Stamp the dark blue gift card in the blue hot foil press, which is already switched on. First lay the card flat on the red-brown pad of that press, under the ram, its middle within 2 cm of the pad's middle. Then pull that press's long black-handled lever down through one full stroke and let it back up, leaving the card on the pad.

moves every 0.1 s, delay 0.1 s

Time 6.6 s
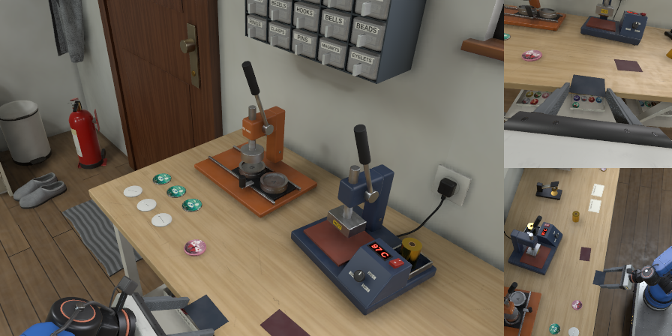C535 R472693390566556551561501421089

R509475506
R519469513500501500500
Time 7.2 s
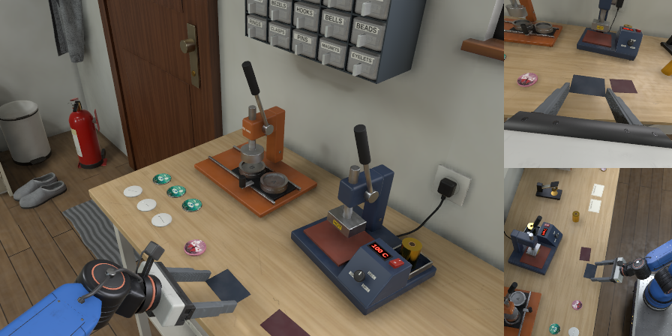C535 R486680399566556549559501419089

R543494528500503499500
R543494528500503499500
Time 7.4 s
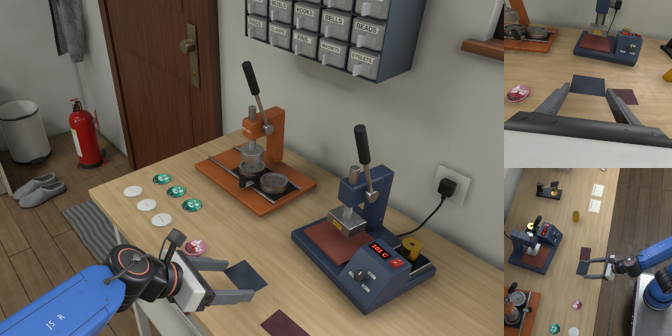C535 R495679405567557547557500418089

R543494528500503500500
R543493528
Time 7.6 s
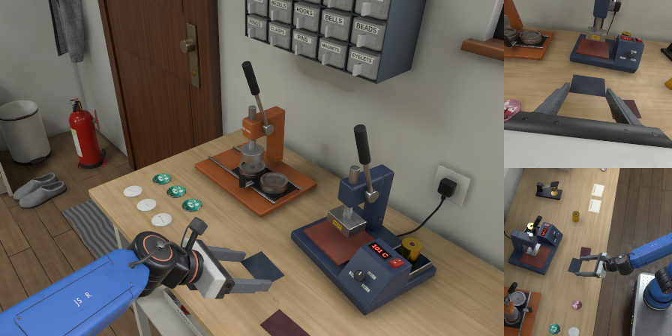C535 R504678411568557546556500417089

R543493527500502499500
R542493527501503499500
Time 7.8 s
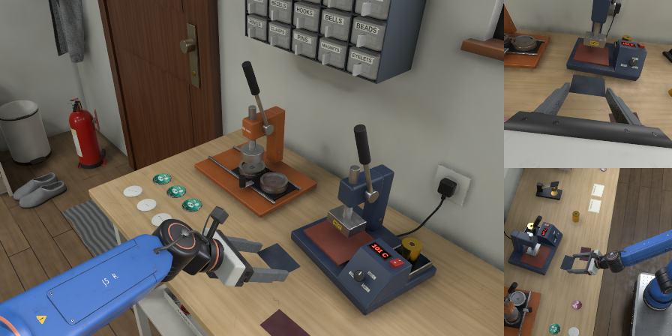C535 R514677417568557545555500416089

R539494526501503499500
R532495521500502499500
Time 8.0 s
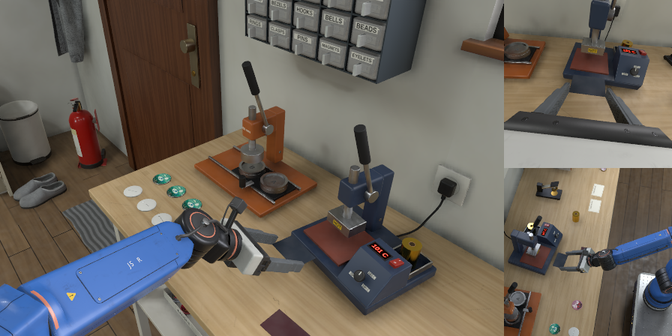C535 R523676423570557543553501415089

R522496514500502499500
R511496507
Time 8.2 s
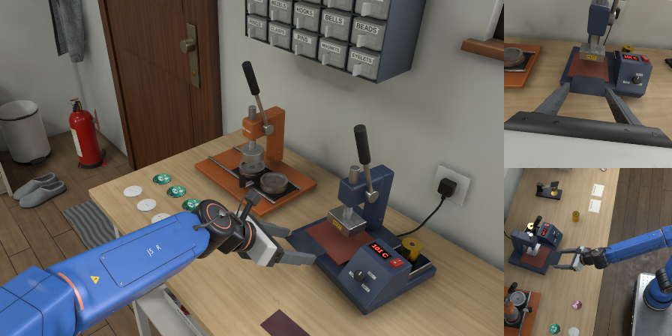C535 R529676427570557542552500414089

hold
hold
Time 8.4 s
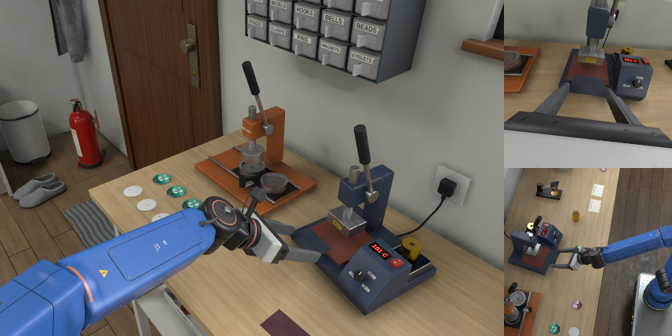C535 R531675428571557542551500414089

hold
R510501506500500501500
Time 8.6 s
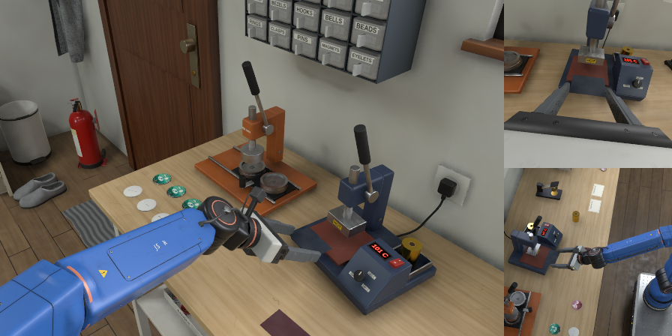C535 R531675428571557542551500414089

R522504513499500502500
R531508519498500502500
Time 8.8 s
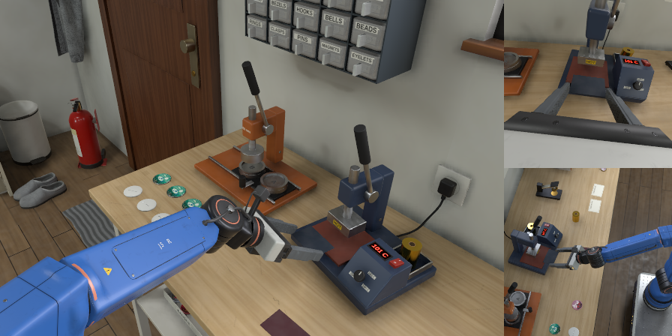C535 R534676430570558542551501414089

R534506520499500502500
R534505520499500502500
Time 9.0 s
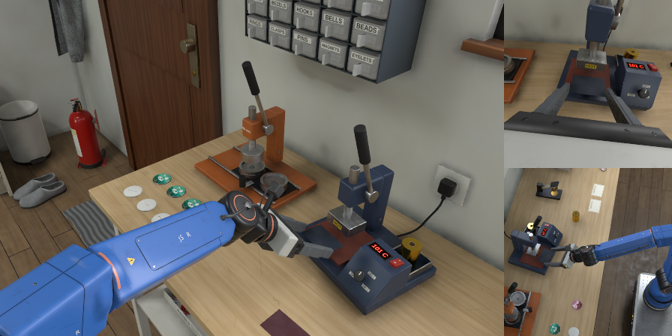C535 R541678434569560541551500414089

R531503518
R522504513500500500500
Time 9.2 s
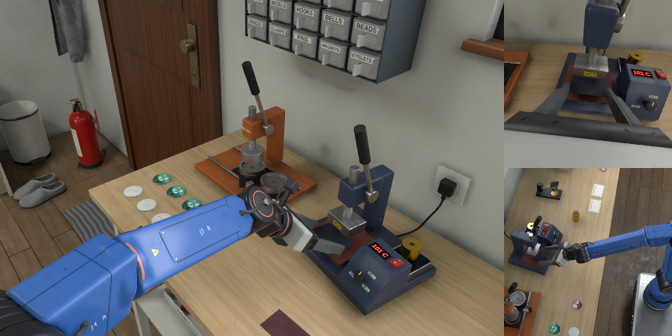C535 R548679439568561540551500414089

R513505508500500500519
R506503503
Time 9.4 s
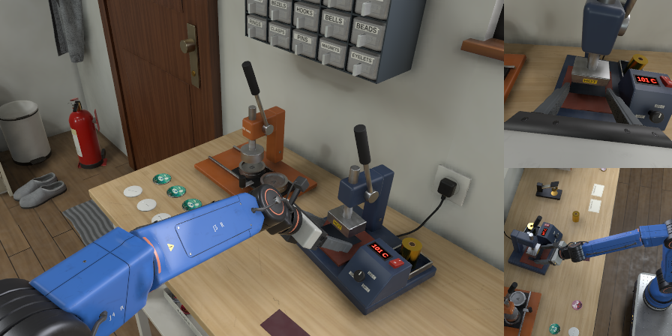C535 R552681441568562540551500414089

hold
R499497500500500500500
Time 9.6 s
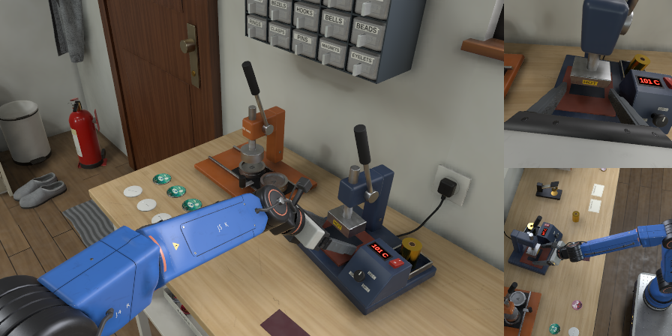C535 R554682442568562540551500414108

hold
hold
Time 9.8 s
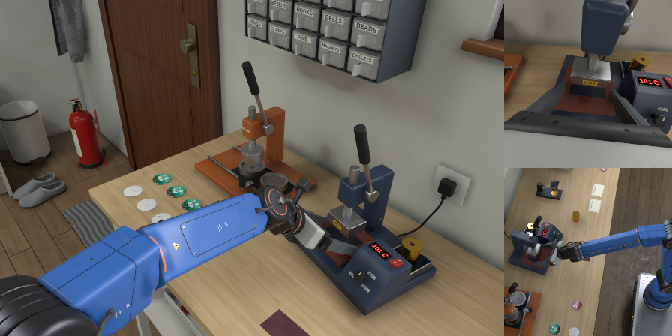C535 R553682442568562540551500414108

R499498499
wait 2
R487493492501500499500
R474486485501500498500
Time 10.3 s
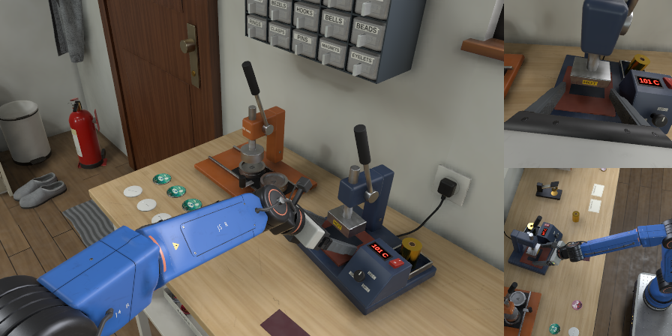C535 R553682442568562540551500414108

R466471479501500498500
R468460479502501499496
